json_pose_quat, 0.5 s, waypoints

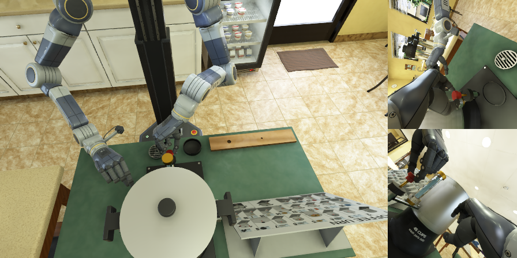R 569 -81 186, 68 41 -61, 40 50 77, 27, tips 15 18 124, 15 76 125, 6 43 74, -10 40 66, -22 39 60. L 480 51 207, 46 4 -89, -10 99 0, 11, tips 15 -28 124, 15 -62 125, 7 -45 62, -10 -42 56, -22 -42 51. Base. Camera 830 113 807, -59 4 -81, 10 100 -2
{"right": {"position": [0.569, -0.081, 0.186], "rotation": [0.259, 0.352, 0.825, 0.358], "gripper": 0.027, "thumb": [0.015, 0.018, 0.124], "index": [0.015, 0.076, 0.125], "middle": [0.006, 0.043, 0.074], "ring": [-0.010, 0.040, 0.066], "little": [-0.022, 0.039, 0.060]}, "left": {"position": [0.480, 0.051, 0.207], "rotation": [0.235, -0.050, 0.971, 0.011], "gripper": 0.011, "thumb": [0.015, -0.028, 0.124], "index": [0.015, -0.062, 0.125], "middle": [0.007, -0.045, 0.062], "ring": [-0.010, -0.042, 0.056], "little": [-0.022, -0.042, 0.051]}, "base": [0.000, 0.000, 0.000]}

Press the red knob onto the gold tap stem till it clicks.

{"right": {"position": [0.570, -0.081, 0.186], "thumb": [0.015, 0.017, 0.124], "middle": [0.006, 0.043, 0.073], "little": [-0.022, 0.040, 0.059]}, "left": {"position": [0.481, 0.052, 0.204], "gripper": 0.000, "thumb": [0.016, -0.041, 0.121], "index": [0.017, -0.050, 0.122], "middle": [0.007, -0.045, 0.063], "ring": [-0.010, -0.043, 0.056], "little": [-0.021, -0.042, 0.051]}}
